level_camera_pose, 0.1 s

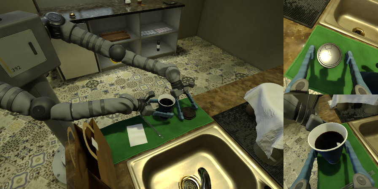R 121 612 536, 83 47 29, 33 0 -94, 93. L 257 662 548, 40 76 -52, -79 0 -62, 110. Camera 684, -1 69 73, 100 2 0
R530653384583547529533500406093 L564665387540576448421500438110

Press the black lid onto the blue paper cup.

R530653384583547529533500406070 L564665387541576448421500438100
